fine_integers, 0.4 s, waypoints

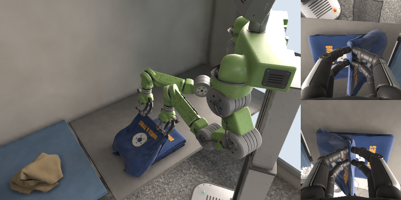R 565 -75 186, 11 19 -98, -52 -83 -22, 2, tips 19 -10 146, 18 7 144, -18 8 144, -18 -10 145. L 390 34 185, 11 19 -98, 52 83 22, 1, tips 18 10 145, 18 -7 145, -18 -8 144, -18 9 145. Base. Camera 63 884 1106, 34 -72 -60, -92 -38 -6
56549,-7462,18638,-28149,8116,-835,155,1859,-1033,14561,1842,722,14396,-1842,762,14435,-1842,-997,14546,39050,3428,18510,8492,29492,3279,74,1815,962,14528,1842,-712,14451,-1842,-815,14414,-1842,904,14462,0,0,0

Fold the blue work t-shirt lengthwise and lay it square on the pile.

54354,-10950,15207,-28625,8244,-667,0,1856,701,13624,1842,-1494,13118,-1842,-1638,13115,-1842,1626,13090,36829,8,15136,8509,29662,2433,0,1819,-756,13618,1842,1637,13140,-1842,1516,13119,-1842,-1527,13124,5,8,1
